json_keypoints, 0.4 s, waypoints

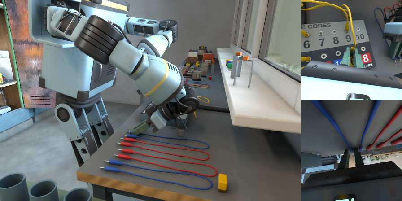R 342 -322 16, -78 -3 -63, 6 -100 -2, 17. L 380 -142 56, 60 -25 -76, -39 -92 0, 11. Base. Camera 559 -946 347, -25 92 -32, 96 26 2
{"right": {"points": [435.6, -318.0, 90.7, 341.1, -303.6, 15.9, 343.3, -340.4, 15.2]}, "left": {"points": [308.8, -112.4, 148.0, 374.3, -156.3, 56.2, 386.4, -127.7, 56.4]}, "base": [0.0, 0.0, 0.000]}

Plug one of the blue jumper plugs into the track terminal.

{"right": {"points": [435.3, -316.8, 88.3, 341.8, -312.8, 12.6, 343.0, -332.8, 12.6]}, "left": {"points": [308.1, -112.4, 149.4, 376.3, -151.2, 58.1, 384.0, -132.8, 58.2]}, "base": [0.1, 0.0, 0.000]}
